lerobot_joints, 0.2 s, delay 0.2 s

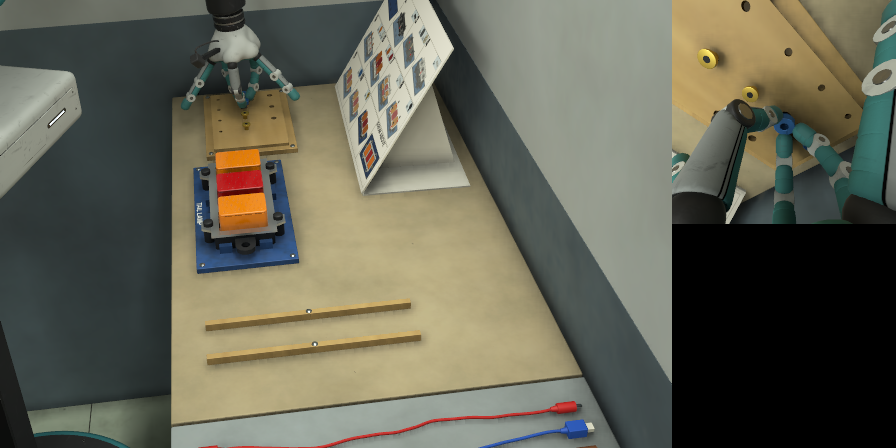R joints -73 60 71 -6 48 -25, 277 627 39, 9 -1 -100, -20 98 -3, 18, tips 0 -16 147, 108 -35 134, 10 14 146, -10 14 147, -108 -35 134. Torso joints 770. Base. Camera 882 -985 901, -21 80 -57, 97 23 -3
{"j1.pos": -72.7, "j2.pos": 60.0, "j3.pos": 71.2, "j4.pos": -6.5, "j5.pos": 47.8, "j6.pos": -24.8, "grip.pos": 11, "thumb_x.pos": 0.0, "thumb_y.pos": -16.1, "thumb_z.pos": 146.7, "index_x.pos": 108.0, "index_y.pos": -35.2, "index_z.pos": 133.6, "middle_x.pos": 10.3, "middle_y.pos": 14.1, "middle_z.pos": 145.8, "ring_x.pos": -10.2, "ring_y.pos": 14.5, "ring_z.pos": 146.5, "little_x.pos": -108.0, "little_y.pos": -35.0, "little_z.pos": 133.6, "t1.pos": 769.6, "forward.pos": 0.0, "left.pos": 0.0, "turn_left.pos": 0.0}

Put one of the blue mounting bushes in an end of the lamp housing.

{"j1.pos": -71.1, "j2.pos": 51.5, "j3.pos": 82.3, "j4.pos": -9.6, "j5.pos": 46.2, "j6.pos": -12.9, "grip.pos": 2, "thumb_x.pos": 0.0, "thumb_y.pos": -13.0, "thumb_z.pos": 145.0, "index_x.pos": 107.0, "index_y.pos": -34.6, "index_z.pos": 134.8, "middle_x.pos": 8.3, "middle_y.pos": 12.0, "middle_z.pos": 144.8, "ring_x.pos": -8.7, "ring_y.pos": 11.7, "ring_z.pos": 145.2, "little_x.pos": -102.3, "little_y.pos": -32.7, "little_z.pos": 137.4, "t1.pos": 769.6, "forward.pos": -0.1, "left.pos": 0.0, "turn_left.pos": 0.0}
